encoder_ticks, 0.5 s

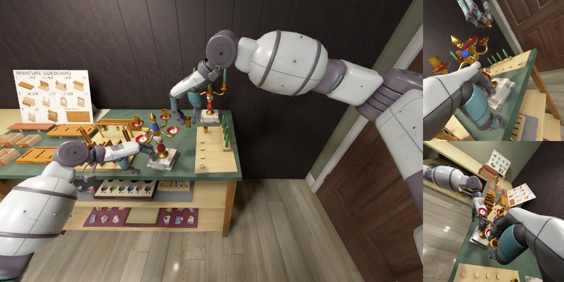R joints 117 57 -77 111 91 -64 3, 701 -158 259, 0 0 -100, 62 79 0, 14, tips 21 38 153, 34 73 155, 9 73 154. L joints 65 28 -31 94 79 -65 -41, 769 40 42, 13 -34 -93, -30 89 -36, 61, tips 22 -17 153, 30 -99 155, 5 -99 154. Torso joints 417. Base. Head -24 40. Camera 217 -36 560, 71 -32 -63, -41 -91 0
3374,2695,1174,3313,3086,1321,2078,14,21,38,153,34,73,155,9,73,154,2793,2370,1696,3118,2949,1305,1577,61,22,-17,153,30,-99,155,5,-99,154,417,0,0,2048,1773,2498

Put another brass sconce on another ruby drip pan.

3377,2608,1155,3237,3086,1333,2051,0,22,51,150,32,67,153,9,67,152,2801,2368,1682,3106,2937,1292,1587,58,22,-17,153,30,-99,155,6,-92,155,414,0,0,2048,1773,2498
